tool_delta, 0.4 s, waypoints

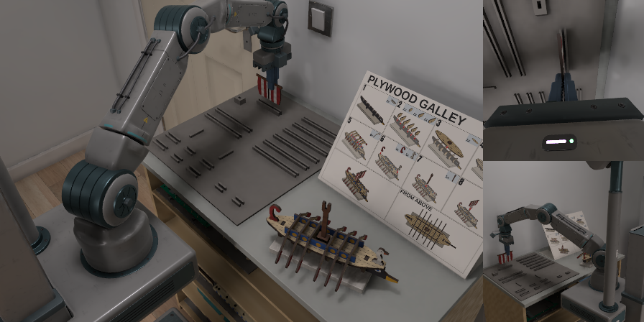R 57 731 1209, 0 100 0, 76 -1 65, 3. Base. Camera 840, -3 65 76, 100 5 0

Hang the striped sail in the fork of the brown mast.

R372416446500499538497 B500500500
